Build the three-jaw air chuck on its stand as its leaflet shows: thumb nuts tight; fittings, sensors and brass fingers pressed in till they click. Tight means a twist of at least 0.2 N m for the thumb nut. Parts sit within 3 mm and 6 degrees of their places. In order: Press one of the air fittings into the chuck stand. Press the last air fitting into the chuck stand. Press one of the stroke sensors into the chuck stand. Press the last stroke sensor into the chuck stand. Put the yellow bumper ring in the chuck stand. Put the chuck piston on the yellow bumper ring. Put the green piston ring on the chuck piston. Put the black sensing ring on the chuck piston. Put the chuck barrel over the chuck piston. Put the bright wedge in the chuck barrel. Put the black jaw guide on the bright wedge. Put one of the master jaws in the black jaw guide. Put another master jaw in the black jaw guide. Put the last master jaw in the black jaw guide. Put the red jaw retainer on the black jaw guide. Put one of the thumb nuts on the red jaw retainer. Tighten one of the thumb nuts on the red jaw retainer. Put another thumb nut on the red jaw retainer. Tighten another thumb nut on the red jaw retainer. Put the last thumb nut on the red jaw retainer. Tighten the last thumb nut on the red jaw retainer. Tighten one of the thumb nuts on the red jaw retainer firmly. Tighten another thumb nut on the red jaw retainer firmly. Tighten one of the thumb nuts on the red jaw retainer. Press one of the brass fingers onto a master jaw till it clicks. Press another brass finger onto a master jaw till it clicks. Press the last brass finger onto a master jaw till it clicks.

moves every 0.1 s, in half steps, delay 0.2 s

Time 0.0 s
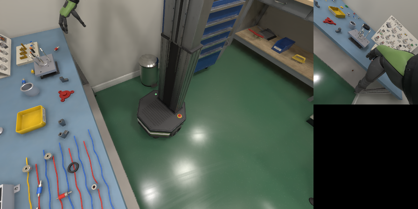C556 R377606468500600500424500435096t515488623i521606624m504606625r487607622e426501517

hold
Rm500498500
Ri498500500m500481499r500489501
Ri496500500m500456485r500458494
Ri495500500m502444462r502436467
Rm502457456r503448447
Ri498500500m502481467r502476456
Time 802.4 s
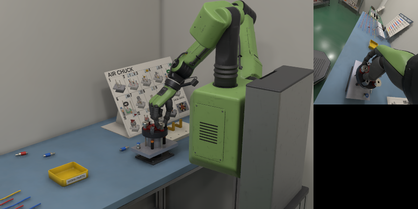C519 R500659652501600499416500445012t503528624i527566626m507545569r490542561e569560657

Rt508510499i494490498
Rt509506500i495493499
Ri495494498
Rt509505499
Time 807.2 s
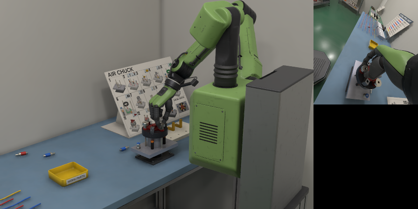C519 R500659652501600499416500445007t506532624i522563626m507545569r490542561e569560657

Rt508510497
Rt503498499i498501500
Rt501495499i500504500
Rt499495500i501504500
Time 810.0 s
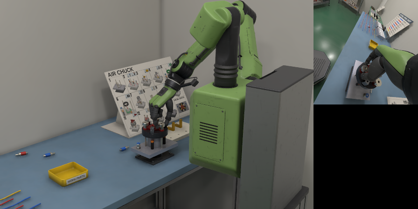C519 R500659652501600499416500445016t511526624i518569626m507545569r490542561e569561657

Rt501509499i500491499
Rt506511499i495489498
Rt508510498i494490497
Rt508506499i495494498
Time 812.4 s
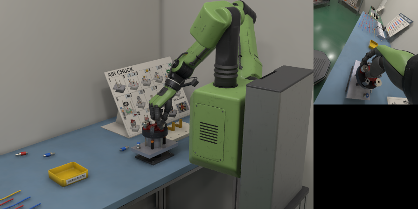C519 R500659652501600499416500445001t501536624i529558625m507545569r490542561e569561657

Rt509505499i495494498
Rt510505498i495494497
Rt511505498i494494497
Rt512506498i494493497
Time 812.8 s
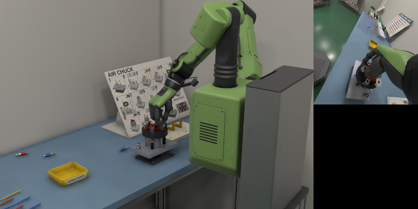C519 R500659652501600499416500445003t503535624i526560626m507545569r490542561e569561657

Ri494493497
Rt511508498i495492497
Ri496491498
Rt506498500i497501500
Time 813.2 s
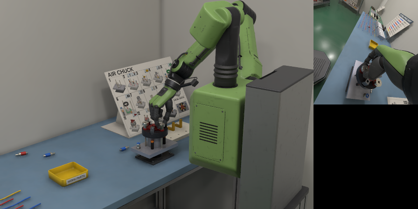C519 R500659652501600499416500445008t508531624i519564626m507545569r490542561e569561657

Rt504495500i498504500
Rt503495500
Rt497497500i504502500
Rt490501500i510499500
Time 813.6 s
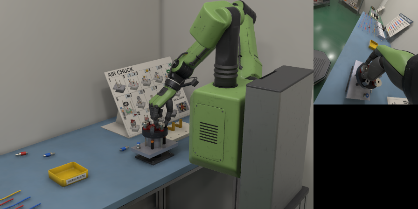C519 R500659652501600499416500445013t514528624i515567626m507545569r490542561e569561657

Rt486505500i514495500
Rt487508500i512493500
Rt494508500i505492499
Rt501509499i498491498
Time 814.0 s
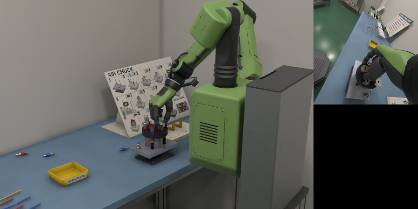C519 R500659652501600499416500445012t503528624i527565626m507545569r490542561e569561657

Rt506510498i494490497
Rt509507499
Rt508505500
Rt509505499i496494498
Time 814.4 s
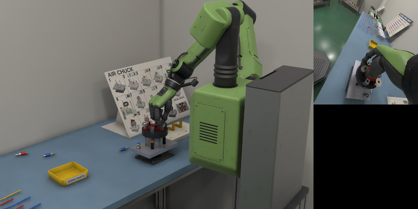C519 R500659652501600499416500445001t502536624i528559625m507545569r490542561e569561657

Rt509505499i495494498
Rt511505499i494494498
Rt511505498i493494497
Rt512505498i493494497
Rt513507498i494493497
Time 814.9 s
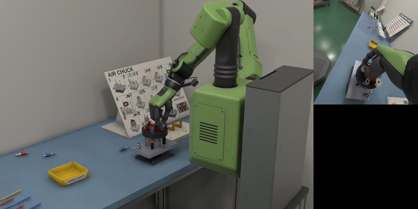C519 R500659652501600499416500445004t503534623i524561626m507545569r490542561e569561657

Rt512508498i496492498
R499500502502502501500t507498500i496501500
Rt506496500i497503500
Rt504494500i499504499
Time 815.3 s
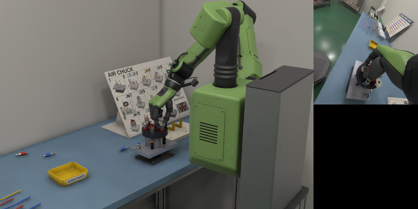C519 R500659652501600499417500445009t508531624i517564626m507545569r490542561e569561657

R501500498t500496500i503503500
Rt493499500i508500500
Rt487504500i512496500
Rt486508500i513493500
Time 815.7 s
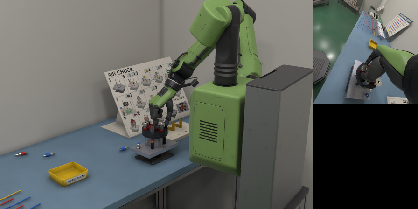C519 R500659652501600500416500446016t514526624i516568625m507545569r490542561e569560658

Rt491508500i508492500
Rt499509500i501492499
Rt505510499i496490498
Rt508510499i494490497
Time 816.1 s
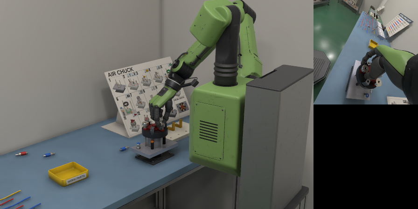C519 R500659652501600500416500446007t500532624i530563626m507545569r490542561e569560658

Rt508506499i495493498
Rt508505499i495494498
Rt509504499i495494498
Rt511505499i495495498
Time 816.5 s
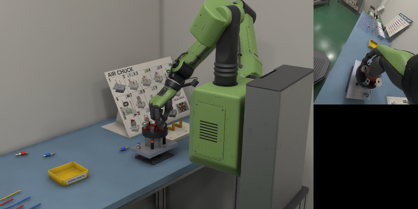C519 R500659652501600500416500446001t501536623i527559626m507545569r490542561e569560658

Rt512505498i494495497
Rt513505498i494494497
Rt513507498i494494497
Rt511509498i495493498
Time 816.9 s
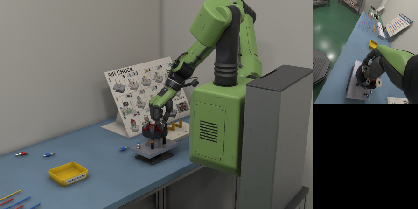C519 R501659651501600499416500445007t506532623i522561625m507545569r490542561e569560658

Rt510509498
Rt506507498i498493498
Rt505500499i499499499
Rt503494500i499504500
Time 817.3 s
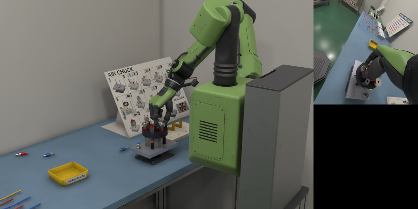C519 R500659652501600500416500445009t511531624i516565626m507545569r490542561e569560658

hold
hold
hold
hold
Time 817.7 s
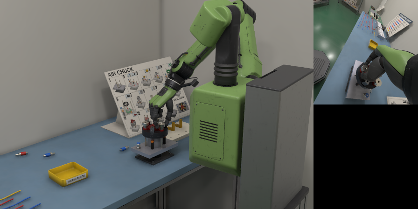C519 R500659652501600500416500446016t514526624i515568626m507545569r490542561e569560658

hold
Rm500500502r500499501
Rt501499501m499499504r500499504
Rr500499504
Rt501498500i500502499m500499503r500499504
Rt500498500
R500502500r500500501
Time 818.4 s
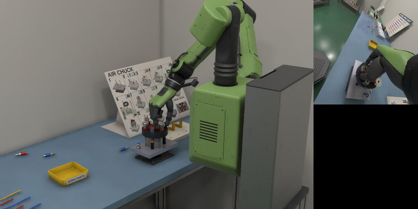C519 R500659652501600500416500446018t515524624i515569626m506544573r490541565e569560658

Ri500501500
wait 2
R501502498
hold
R500502500
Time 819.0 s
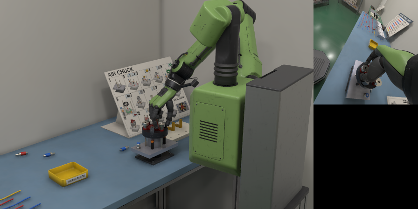C519 R500659652501600500416501446020t515522624i515571625m507544574r490540566e569560658

hold
R500502500
hold
hold
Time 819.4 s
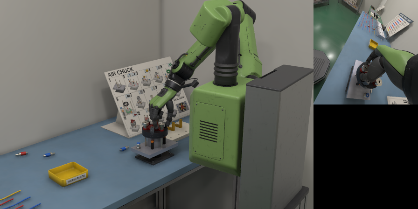C519 R500660652501600500416501446020t515522624i515571625m507544574r490540566e569560658

R500502500
hold
hold
R500500500
hold
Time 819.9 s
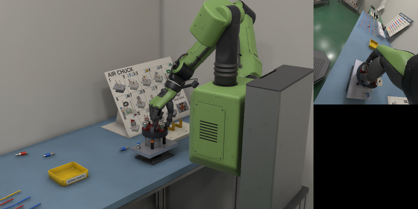C519 R500660652501600500416500446020t515522624i515571625m507544574r490540566e569561658

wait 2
R500498500
R500496500
hold
R498496499
R498496499
R499496497
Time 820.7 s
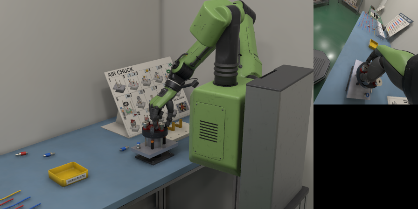C519 R500660652501600500416500446020t515522624i515571625m507544574r490540566e569561658

hold
R500498500
hold
hold
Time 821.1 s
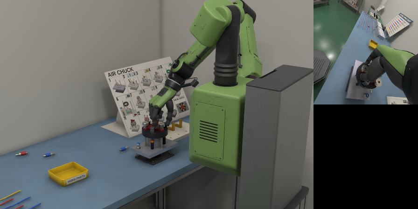C519 R500659652501600500416501446020t515522624i515571625m507544574r490540566e569560658

Rt500504500i500497500
Rt500505500i500496500
Rt500505500i500496500
Rt500504500i500496500
Rt500504500i500496500
Rt500504500i500496500
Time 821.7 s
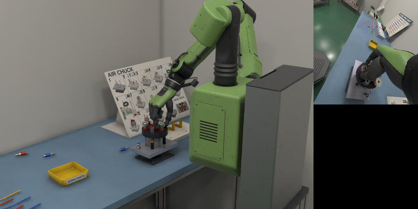C519 R500659652501600500416500446013t515528624i515567625m507544574r490540566e569560658

Rt500504500i500501500
Rt500503499i500496499r500500499
Rt501507498i501491498m500500498r500500497
Rt501512496i502486496m500500497
Rm500500497r500500497
Rt501512496i502487496m500500497r500500497
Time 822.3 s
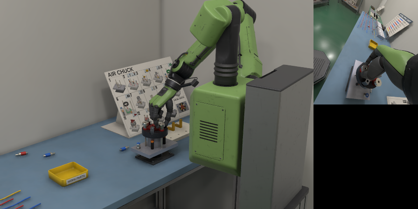C519 R500659652501600500416500446010t515530624i515565625m507544573r490540565e569560658

Rm500500497
Rt501512497m500500497r500500497
Rm500500497r500501497
hold
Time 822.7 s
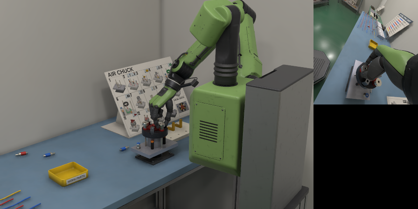C519 R500659652501600500416500446009t515531624i515565625m507544569r490540561e569560658

Rm500500497r500501497
hold
Rm500500497r500501498
hold
